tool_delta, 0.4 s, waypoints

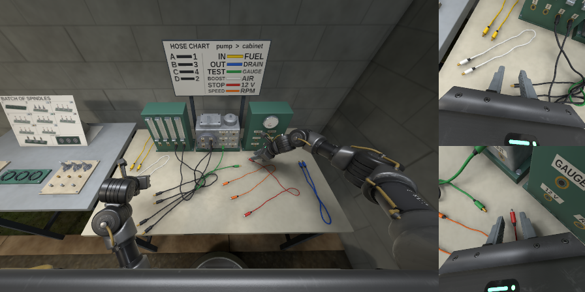R 202 663 520, -49 82 31, 53 0 85, 33. L -342 579 323, -18 77 62, 98 8 18, 31. Base. Head 0 48. Camera 719, 0 74 67, 100 0 0

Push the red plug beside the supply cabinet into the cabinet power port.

R483503534499500502500 L500500500
